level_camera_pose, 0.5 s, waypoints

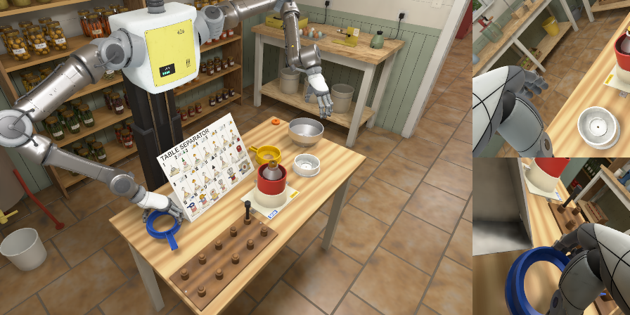R -284 898 754, -1 100 0, 100 1 6, 104, tips 8 -15 130, 25 114 134, 7 115 134, -11 112 131. L 337 689 1194, 0 100 0, -37 0 93, 104, tips 7 22 127, 25 -124 127, 7 -125 128, -12 -125 124. Base. Camera 971, -1 63 78, 100 1 0
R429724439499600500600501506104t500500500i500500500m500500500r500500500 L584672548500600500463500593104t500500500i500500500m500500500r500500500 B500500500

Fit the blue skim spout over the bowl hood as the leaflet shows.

R456712434501600500597499477098t498512502i499489503m500492501r500495501
